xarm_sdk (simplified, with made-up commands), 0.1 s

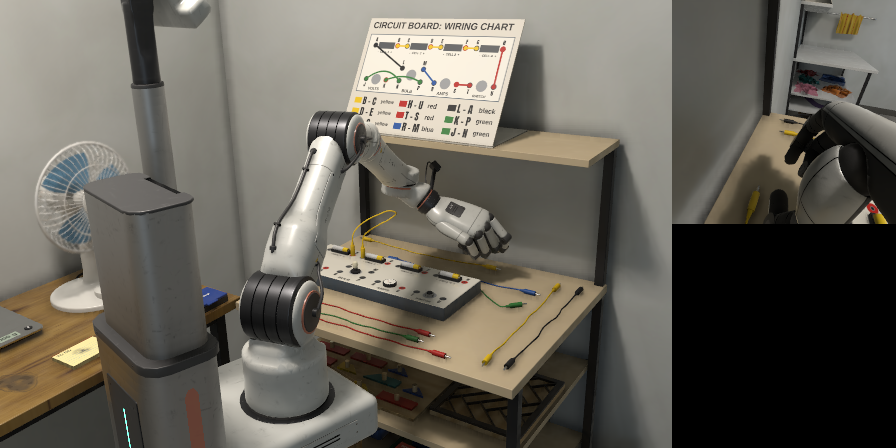R 785 166 815, 50 -4 -87, 15 -98 14, 23, tips 24 36 155, 24 98 157, 9 62 105, -14 57 94, -30 55 84. Camera -537 -967 1519, 56 75 -34, 79 -61 -5
arm.set_servo_cartesian([784.7, 166.4, 815.0, 171.1, -28.9, 13.1])
arm.set_gripper_position(143)
arm.move_thumb(24.0, 35.5, 154.7)
arm.move_index(23.8, 97.7, 156.7)
arm.move_middle(8.7, 62.0, 105.1)
arm.move_ring(-13.9, 57.0, 93.8)
arm.move_little(-30.3, 55.5, 84.3)

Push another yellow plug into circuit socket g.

arm.set_servo_cartesian([788.6, 178.3, 800.8, 174.9, -31.5, 0.3])
arm.set_gripper_position(142)
arm.move_thumb(23.5, 35.4, 155.2)
arm.move_index(23.5, 97.4, 156.6)
arm.move_middle(8.7, 61.9, 105.1)
arm.move_ring(-13.9, 57.0, 93.7)
arm.move_little(-30.0, 55.5, 84.2)
